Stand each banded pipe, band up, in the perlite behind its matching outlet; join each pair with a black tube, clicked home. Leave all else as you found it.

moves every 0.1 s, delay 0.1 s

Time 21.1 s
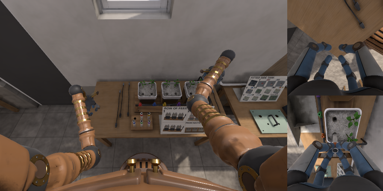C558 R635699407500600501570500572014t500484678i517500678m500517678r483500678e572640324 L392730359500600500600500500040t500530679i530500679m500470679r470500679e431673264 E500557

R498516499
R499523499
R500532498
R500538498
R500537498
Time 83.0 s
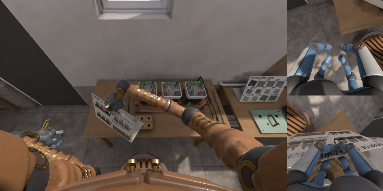C558 R440701346459591492487503599003t500490677i510500678m499512676r489501677e566653311 L346724302506597525585482549040t500530679i530500679m500470679r470500679e436676243 E500557

R456501511501516502500e465492509
R461501515501517502500e466491507
R465501518502519501500t501526480e467490505
R468502520502520501500t501526480m505471478e467490505
R469502521502520501500t501526480e466489504
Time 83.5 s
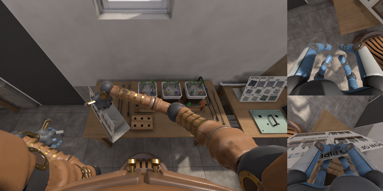C558 R417704354459591506519502598003t500490677i510500678m499512676r489501677e547648316 L346724301506597525585482549040t500530679i530500679m500470679r470500679e436676243 E500557

R470502521501519501500t501526480e465487503
R470502521501519501500t501526480e462484503
R469503521502520501500t501526480e460482502
R469502522502520501500t501527480m505471479e456479500
R470502521502519501500t501527480r536493472e453477497
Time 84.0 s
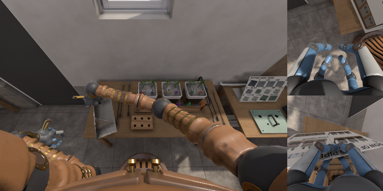C558 R399707366464591520553502585003t500490677i510500678m499512676r489501677e526640318 L346724301506597525585482549040t500530679i530500679m500470679r470500679e436676243 E500557

R472503520502518501500t501527480e452474494
R479509515501514501500t502527480e458477492
R487514510501510501500t502527480e467483491
R498518506t502527479
R507517503t502527479
